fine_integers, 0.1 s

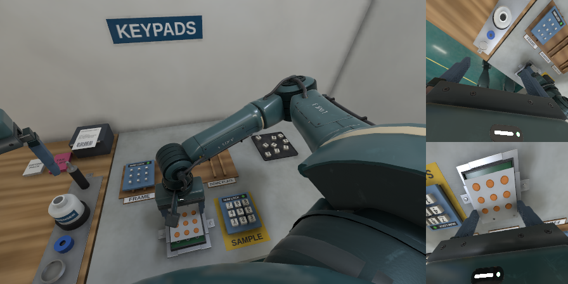R 347 -152 44, 1 0 -100, 44 90 0, 83. L 452 94 273, 0 0 -100, 0 -100 0, 110. Base. Head -39 42. Camera 95 -52 540, 58 -46 -67, -62 -78 0
34747,-15225,4409,7005,30505,-7,8337,45200,9449,27338,-31416,-1,2,11000,0,0,0,-6744,7336

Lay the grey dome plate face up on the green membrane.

34458,-15123,4309,7023,30581,52,8139,45204,9456,27332,-31416,-5,4,11000,-1,9,1,-6737,7332
